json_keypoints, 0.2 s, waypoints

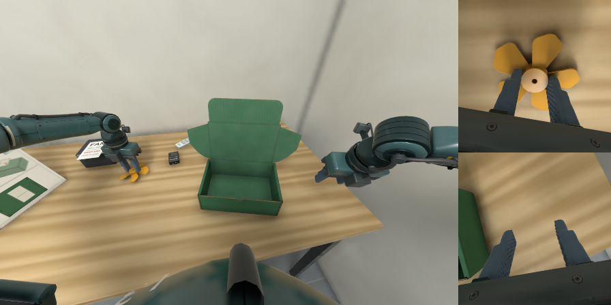R 418 -262 133, 38 -1 -92, -2 -100 0, 50. L 515 423 26, 0 0 -100, -2 -100 0, 32. Base. Head 4 40. Camera 114 6 473, 76 5 -65, 7 -100 0
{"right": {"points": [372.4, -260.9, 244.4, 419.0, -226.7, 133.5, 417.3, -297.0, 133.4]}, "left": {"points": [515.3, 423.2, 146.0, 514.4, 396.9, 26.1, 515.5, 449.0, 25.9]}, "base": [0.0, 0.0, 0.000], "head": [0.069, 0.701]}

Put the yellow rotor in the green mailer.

{"right": {"points": [373.3, -261.0, 244.8, 419.0, -226.7, 133.6, 417.3, -297.0, 133.4]}, "left": {"points": [513.2, 424.6, 160.0, 514.1, 413.8, 40.0, 514.5, 433.8, 39.9]}}
